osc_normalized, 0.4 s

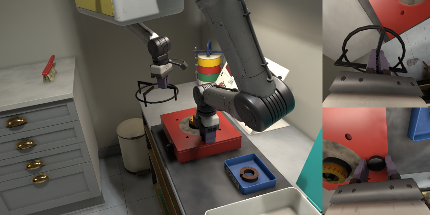R 221 -63 854, 0 0 -100, -33 -95 0, 44. L 231 231 960, 0 0 -100, -90 -44 0, 6. Base. Camera -327 -699 1460, 43 76 -49, 83 -54 -10

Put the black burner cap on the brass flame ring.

[-0.001, -0.001, 0.038, 0.000, 0.000, 0.000, 0.28, 0.000, 0.000, 0.000, 0.000, 0.000, 0.000, 1.00, 0.000, 0.000, 0.000]
